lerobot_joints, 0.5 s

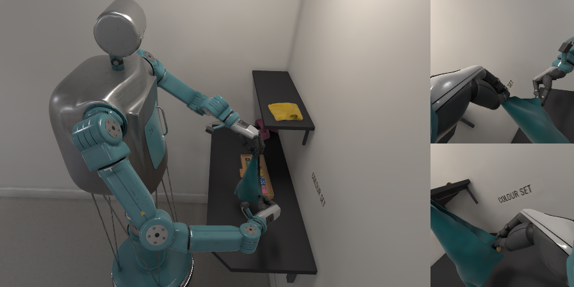R joints 30 25 -28 61 113 -48 -13, 534 -127 182, -12 93 -34, 99 13 0, 0, tips 14 42 124, 22 48 125, 4 47 125. L joints 49 14 -57 113 12 -73 40, 491 -48 338, 36 -20 -91, -79 46 -41, 0, tips 15 -47 121, 22 -52 125, 6 -52 124. Torso joints 428. Base. Camera 345 -793 961, 0 79 -61, 100 2 3
{"right_j1.pos": 30.0, "right_j2.pos": 25.4, "right_j3.pos": -28.3, "right_j4.pos": 61.2, "right_j5.pos": 113.0, "right_j6.pos": -47.6, "right_j7.pos": -13.4, "right_grip.pos": 0, "right_thumb_x.pos": 14.5, "right_thumb_y.pos": 41.8, "right_thumb_z.pos": 124.5, "right_index_x.pos": 21.7, "right_index_y.pos": 47.7, "right_index_z.pos": 124.8, "right_middle_x.pos": 4.2, "right_middle_y.pos": 46.9, "right_middle_z.pos": 124.7, "left_j1.pos": 48.7, "left_j2.pos": 14.0, "left_j3.pos": -56.9, "left_j4.pos": 112.9, "left_j5.pos": 11.7, "left_j6.pos": -72.9, "left_j7.pos": 40.5, "left_grip.pos": 0, "left_thumb_x.pos": 14.8, "left_thumb_y.pos": -47.4, "left_thumb_z.pos": 120.9, "left_index_x.pos": 22.0, "left_index_y.pos": -51.9, "left_index_z.pos": 124.7, "left_middle_x.pos": 6.0, "left_middle_y.pos": -51.7, "left_middle_z.pos": 123.9, "t1.pos": 427.7, "forward.pos": 0.0, "left.pos": 0.0, "turn_left.pos": 0.0}

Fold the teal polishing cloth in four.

{"right_j1.pos": 30.0, "right_j2.pos": 26.6, "right_j3.pos": -27.6, "right_j4.pos": 61.7, "right_j5.pos": 113.4, "right_j6.pos": -48.7, "right_j7.pos": -13.0, "right_grip.pos": 0, "right_thumb_x.pos": 20.9, "right_thumb_y.pos": 82.3, "right_thumb_z.pos": 99.7, "right_index_x.pos": 17.0, "right_index_y.pos": 20.6, "right_index_z.pos": 108.8, "right_middle_x.pos": 5.5, "right_middle_y.pos": 33.1, "right_middle_z.pos": 116.4, "left_j1.pos": 48.7, "left_j2.pos": 14.0, "left_j3.pos": -57.0, "left_j4.pos": 112.9, "left_j5.pos": 11.8, "left_j6.pos": -72.9, "left_j7.pos": 40.4, "left_grip.pos": 0, "left_thumb_x.pos": 20.3, "left_thumb_y.pos": -76.4, "left_thumb_z.pos": 102.8, "left_index_x.pos": 18.8, "left_index_y.pos": -27.9, "left_index_z.pos": 111.2, "left_middle_x.pos": 5.1, "left_middle_y.pos": -40.2, "left_middle_z.pos": 117.5, "t1.pos": 427.7, "forward.pos": -0.1, "left.pos": -0.1, "turn_left.pos": 0.0}
